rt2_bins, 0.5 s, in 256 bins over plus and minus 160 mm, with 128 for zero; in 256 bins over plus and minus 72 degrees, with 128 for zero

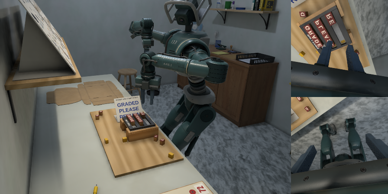R 272 -50 290, 0 0 -100, 0 -100 0, 110. L 298 377 177, 1 0 -100, -93 36 -1, 32. Base. Camera 386 1398 628, -7 -92 -39, -100 7 1

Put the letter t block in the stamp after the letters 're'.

0 128 128 128 128 128 128 0 108 173 116 128 128 23 181 128 128 128
